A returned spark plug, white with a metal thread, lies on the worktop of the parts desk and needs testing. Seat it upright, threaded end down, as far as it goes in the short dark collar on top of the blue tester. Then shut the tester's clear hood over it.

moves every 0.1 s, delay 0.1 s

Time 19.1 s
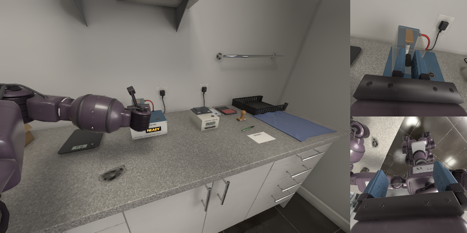C528 R515475304500600500589500454094e575455247 L453560391469510595595500531016e387532327

hold
L500503503501500500500
hold
L500503503501500500500
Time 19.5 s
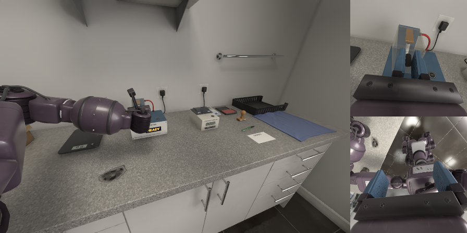C528 R515475304500600499589500454094e575455247 L453561391469508595595500531016e387533327

L500503503
L500504503
L500505503
L500506503
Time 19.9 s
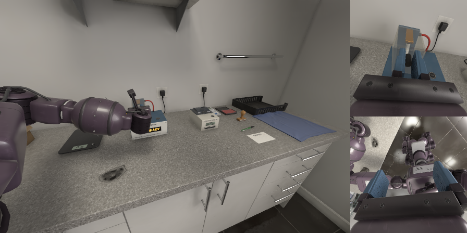C528 R516475304500600500589500454094e575455247 L453561391469507595595500531016e387533328

L500506503
L500506503
L500506503
hold
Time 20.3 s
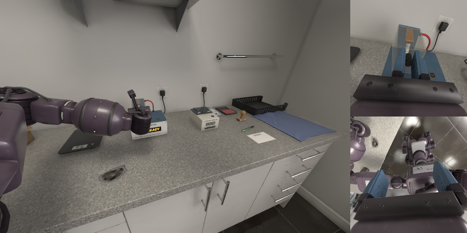C528 R516475304500600499589500454094e575455247 L453562391469506595595500531016e387534328

hold
hold
L500501501500500500500
hold
hold
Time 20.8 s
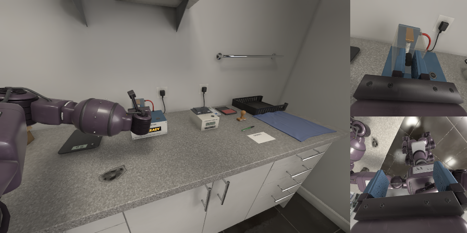C528 R516475304500600499589500454094e575455247 L453562391469506595595500531016e387534327

hold
L500500500
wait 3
L500500500500500500514
hold
hold
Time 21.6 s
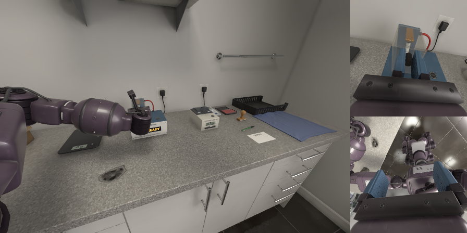C528 R515475304500600499589500454094e575455247 L453562391469506595595500531017e387533327

hold
L500501500500500500507
L502501497499500500500
L503500493498500500519
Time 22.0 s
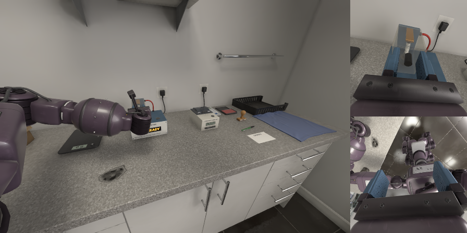C528 R515475304500600499589500454094e575455247 L453562391469506595595500531037e387534327

L505494486495500499500
L506487480492500498526
L508478478489500496500
L507472479488500496520
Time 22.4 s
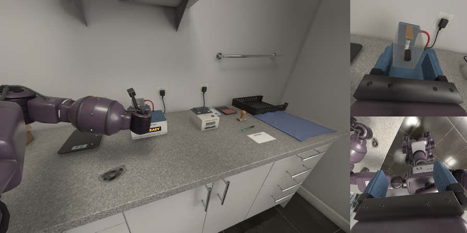C528 R515475304500600499589500454094e575455247 L455559385470515594595500531076e387530327

L505469484489500496500
L503472489490500497504
L502479493493500498500
L501486496496500499500
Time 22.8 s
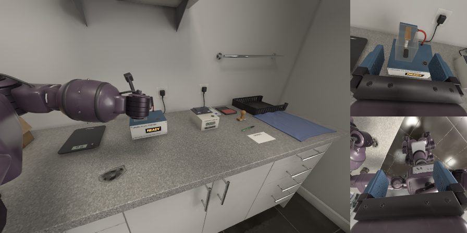C528 R515475304500600499589500454094e575455247 L457547379471530591595500531094e386524325

L500493499
hold
hold
hold
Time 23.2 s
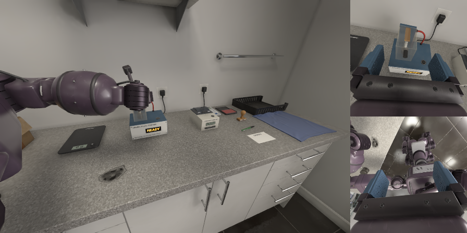C528 R515475304500600499589500454094e575455247 L457544378471532590595500531094e386523325

hold
hold
hold
hold
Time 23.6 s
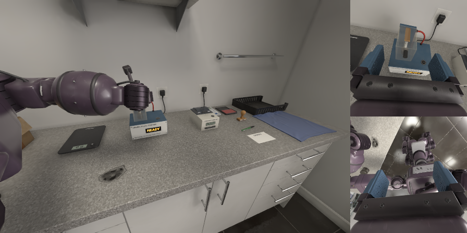C528 R515475304500600499589500454094e575455247 L457544378471532590595500531094e386523325

hold
hold
hold
hold
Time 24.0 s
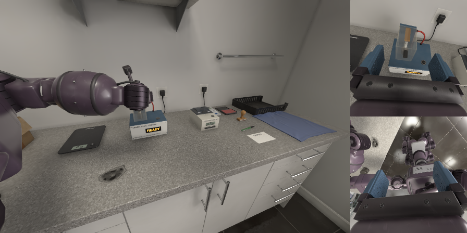C528 R515475304500600499589500454094e575455247 L457544378471532590595500531094e386523325

done
